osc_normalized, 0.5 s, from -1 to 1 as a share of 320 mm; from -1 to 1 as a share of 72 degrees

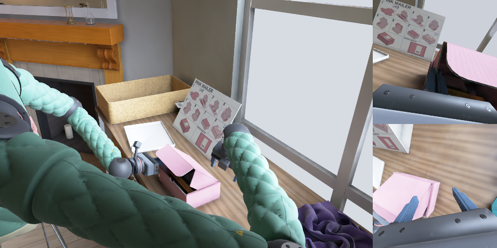R 718 -117 164, 16 41 -90, 44 -84 -31, 84. L 618 137 100, 99 5 -14, 6 -100 5, 2. Base. Camera 157 -824 796, 44 78 -45, 87 -50 0

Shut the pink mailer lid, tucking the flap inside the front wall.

[0.053, 0.394, -0.091, 0.003, 0.243, 0.150, -0.75, 0.001, 0.005, -0.003, 0.000, 0.000, 0.000, 0.99, 0.000, 0.000, 0.000]
